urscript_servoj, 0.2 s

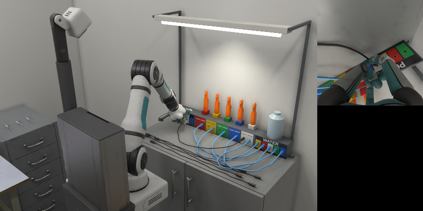R joints -28 30 101 -33 19 47, 677 281 39, 55 9 -83, 82 13 56, 39, tips 0 28 100, 7 -1 143, 16 22 108, -16 22 108, -6 -2 143. Torso joints 528. Base. Camera -586 -856 875, 63 67 -39, 72 -70 -3
servoj([-0.4942, 0.5245, 1.7587, -0.5731, 0.3380, 0.8262])
rq_move(192)
set_thumb([0.000, 0.028, 0.100])
set_index([0.007, -0.001, 0.143])
set_middle([0.016, 0.022, 0.108])
set_ring([-0.016, 0.022, 0.108])
set_little([-0.006, -0.002, 0.143])
set_torso([0.528])
set_base([0.000, 0.000, 0.0000])

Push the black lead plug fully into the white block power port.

servoj([-0.5135, 0.5258, 1.7405, -0.6357, 0.3916, 0.9546])
set_index([-0.009, 0.001, 0.132])
set_middle([0.016, 0.022, 0.109])
set_little([0.006, -0.002, 0.135])
set_base([0.000, 0.000, 0.0003])
